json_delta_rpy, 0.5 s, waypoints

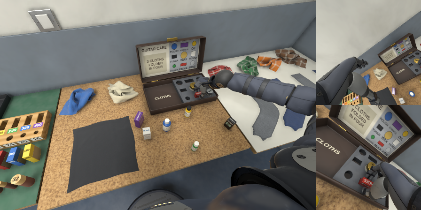R 554 -405 52, 0 1 -100, 100 -8 0, 28, tips 15 25 125, 23 69 126, 6 68 125, -10 40 63, -22 39 57. L 500 -96 558, 0 0 -100, -100 0 0, 96, tips 15 12 123, 21 -106 124, 4 -106 125, -13 -107 122, -28 -104 102. Base. Head -18 52. Camera 122 -23 625, 59 -19 -79, -31 -95 0

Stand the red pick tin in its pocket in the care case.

{"right": {"position": {"x": 0.0, "y": -0.5, "z": 10.9}, "grip": 0.30, "thumb": {"thumb_x": 0.1, "thumb_y": 0.1, "thumb_z": 0.0}, "index": {"index_x": -0.1, "index_y": -0.1, "index_z": 0.0}, "middle": {"middle_x": 1.0, "middle_y": 2.0, "middle_z": 1.0}, "ring": {"ring_x": 0.0, "ring_y": 0.0, "ring_z": 3.0}, "little": {"little_x": 1.0, "little_y": 0.0, "little_z": 2.0}}, "left": {"position": {"x": 0.1, "y": 0.0, "z": -0.1}}, "head": {"pan": 0.1, "tilt": 0.0}}
